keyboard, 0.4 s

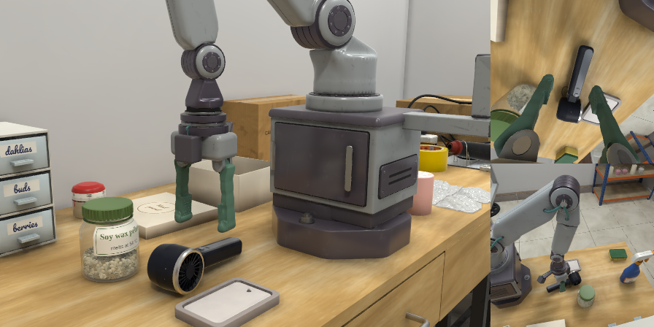R -58 228 720, -1 100 0, 84 0 -55, 62. Camera 304, 0 21 98, 100 0 0

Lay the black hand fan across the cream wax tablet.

> d1 f14 s11
